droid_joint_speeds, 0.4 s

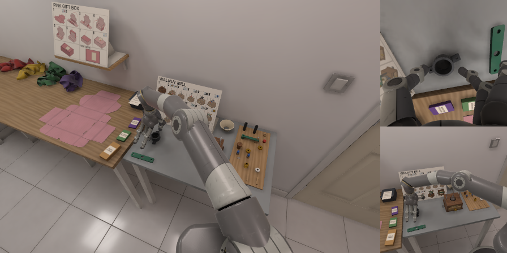R joints -17 78 24 39 -47 78 -129, 741 327 56, -1 1 -100, -76 65 2, 71, tips 0 -48 176, 30 124 157, 0 46 178, -30 124 157. Torso joints 812. Base. Camera 19 152 900, 67 -4 -74, -6 -100 0

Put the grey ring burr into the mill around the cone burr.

[-0.01, 0.08, 0.00, -0.05, 0.00, -0.04, -0.01, 0.53, 0.000, 0.000, 0.000, 0.000, 0.000, 0.000, 0.000, 0.000, 0.000, 0.000, 0.000, 0.000, 0.000, 0.000, 0.000, 0.000]
